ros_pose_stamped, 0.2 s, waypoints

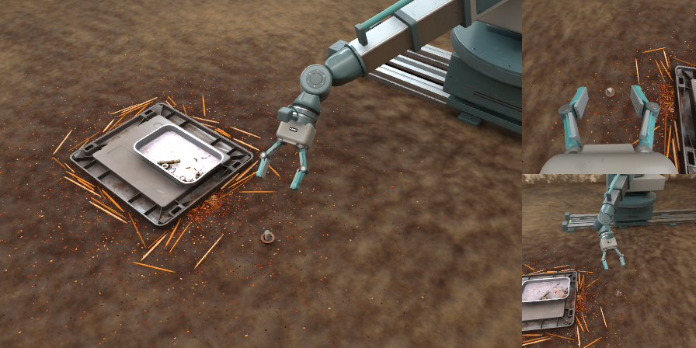R 789 -236 151, 79 18 -59, 22 -98 0, 70. Camera 1367 269 898, -52 -50 -69, -67 74 -4
pose: {position: {x: 0.7889, y: -0.2357, z: 0.1509}, orientation: {x: -0.886, y: -0.099, z: -0.451, w: 0.051}}
gripper: {position: 0.0704}

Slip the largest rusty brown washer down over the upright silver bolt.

finished: true
